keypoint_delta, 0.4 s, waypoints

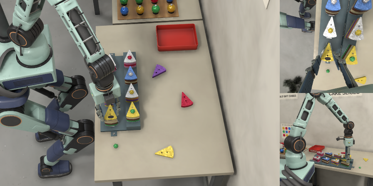R -142 1289 812, 0 100 0, 91 0 41, 47. Base. Camera 1365, -1 82 57, 100 2 0

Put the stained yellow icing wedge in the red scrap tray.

R537460554504499500493500502 B500500500
